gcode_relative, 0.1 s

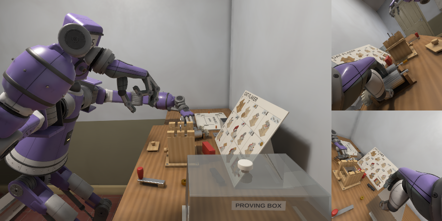R 490 -340 318, 19 9 -98, 89 41 21, 38, tips 15 20 124, 24 73 125, 6 73 125, -10 41 66. L 633 207 36, 16 -42 -89, -31 84 -45, 34, tips 15 -23 124, 23 -71 125, 6 -72 125, -10 -40 62. Base. Camera 604 -874 437, -9 96 -25, 100 8 -6

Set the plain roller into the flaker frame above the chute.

T1 G91 G1 X0.0 Y0.0 Z0.0 A0.0 B0.0 C0.0 S38.3
T2 G91 G1 X0.0 Y0.0 Z3.5 A0.0 B0.0 C0.0 S18.6
T2 M100 (ring) 0.0 0.0 -1.5
